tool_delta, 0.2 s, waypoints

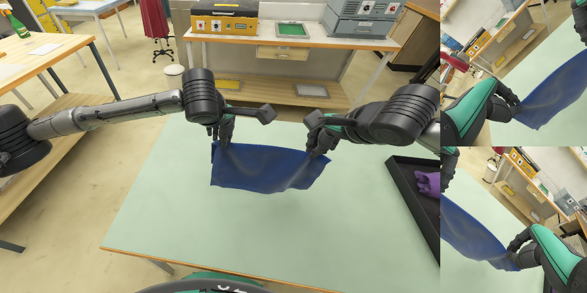R 230 351 294, 0 100 0, 4 0 100, 0, tips 16 38 125, 22 52 126, 8 51 126, -13 47 122, -28 48 110. L 10 351 332, -1 100 0, -27 -1 -96, 0, tips 16 -37 125, 22 -53 126, 5 -52 126, -12 -47 122, -27 -49 109. Base. Head 9 46. Camera 1383, -1 75 66, 100 1 0

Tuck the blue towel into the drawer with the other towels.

R500500500t504540478i497477488m496487493r500500500 L500500500500500500499t505459477i496524488m500512493r500500500l500500500 B500500500
